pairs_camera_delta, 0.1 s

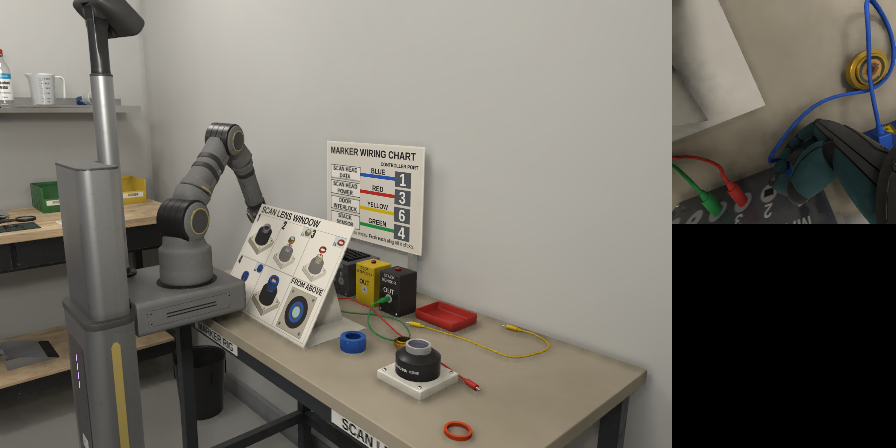R -127 145 1676, 82 48 -31, -28 81 51, 0, tips 15 31 90, 16 46 92, 5 37 55. Base. Camera 531, 0 -98 -21

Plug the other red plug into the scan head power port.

position x=+5 y=-1 z=+7 rotation rx=+0.0 ry=-0.1 rz=+0.0 thumb thumb_x=-1 thumb_y=+1 thumb_z=+0 index index_x=+0 index_y=-1 index_z=-1 middle middle_x=+0 middle_y=+0 middle_z=+2 | base forward=+0 left=+0 turn_left=+0.0
